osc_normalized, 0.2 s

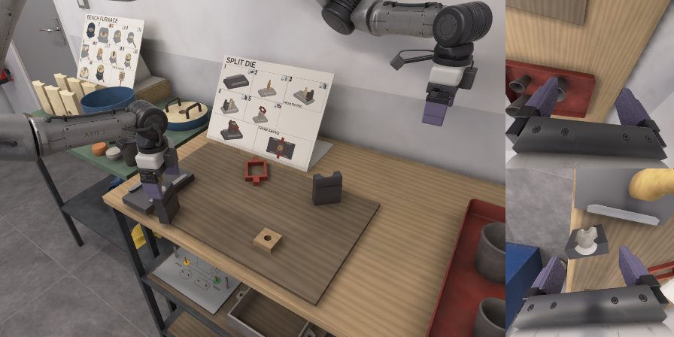R 56 -152 124, 0 1 -100, -37 93 1, 88. L 578 210 285, 0 0 -100, 0 100 0, 94. Base. Camera 660 -569 633, -50 65 -57, 82 57 -6

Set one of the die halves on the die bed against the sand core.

[0.008, -0.003, -0.006, -0.002, 0.000, 0.012, -0.86, 0.000, 0.000, 0.000, 0.000, 0.000, 0.000, -1.00, 0.000, 0.000, 0.000]
